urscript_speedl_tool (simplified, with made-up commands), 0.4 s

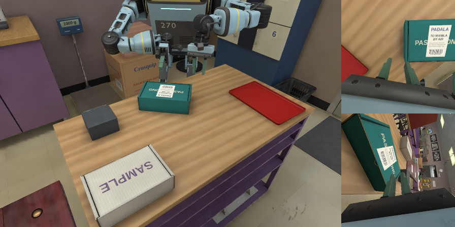R -49 480 966, -14 34 -93, -5 -94 -34, 14. L 132 458 886, -2 99 -14, -92 4 39, 35. Base. Camera 624, 0 63 78, 100 0 0

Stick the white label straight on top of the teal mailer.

halt
